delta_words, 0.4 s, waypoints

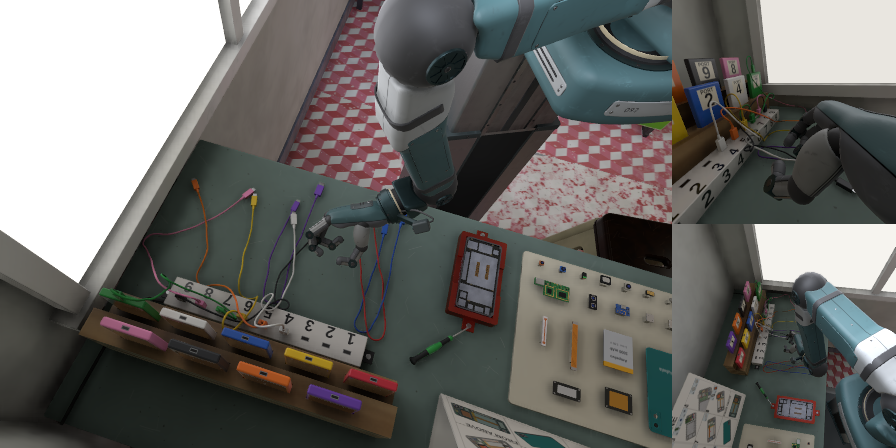R 38 722 285, -36 66 -66, -93 -19 32, 13, tips 17 27 107, 17 67 108, 7 44 74. Base. Camera 1599, 7 89 45, 100 -7 0

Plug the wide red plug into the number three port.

R right 67 down 19 away 92 tipaway 27 ccw 6 tipright 6 close 1t500500500i500500500m500500499 B500500500
